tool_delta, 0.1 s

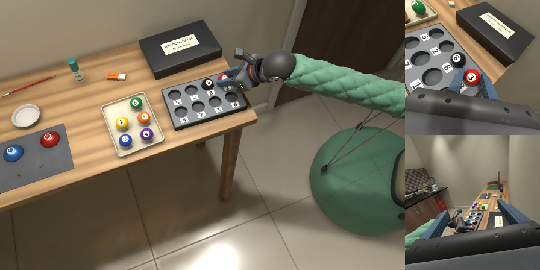R 194 525 884, -72 7 -69, -69 -3 72, 110. L 62 826 670, -65 67 36, 48 0 87, 36. Camera 864, -1 87 49, 100 1 0

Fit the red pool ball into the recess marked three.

R500500500500500500500 L500500500500500500494
